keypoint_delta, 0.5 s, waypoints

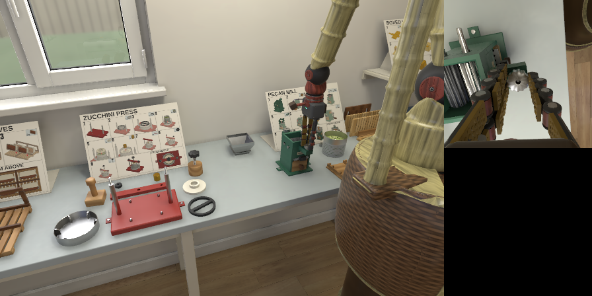R 328 526 978, 1 100 0, 17 0 -99, 27. Base. Camera 690, -2 48 88, 100 4 0

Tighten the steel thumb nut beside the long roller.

R500499499549499495446499511 B500500500
